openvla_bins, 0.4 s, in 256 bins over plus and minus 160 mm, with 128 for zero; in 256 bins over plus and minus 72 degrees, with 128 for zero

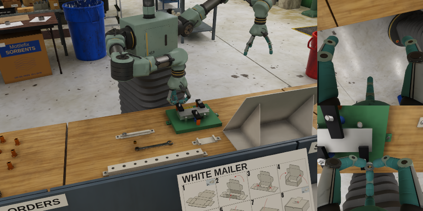R 91 -14 1370, 1 85 52, -96 -13 24, 18, tips 0 -18 132, 14 7 132, -15 8 132. L 544 -312 1554, 3 85 52, -83 31 -46, 142, tips 0 82 147, 71 -41 147, -71 -41 147. Base. Camera 788, -3 -86 -52

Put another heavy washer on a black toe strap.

134 135 137 128 128 127 5 128 128 128 128 128 128 128 128 128 128 128 128 128 128 128 255 128 128 128 128 128 128 128 128 128 128 128 128
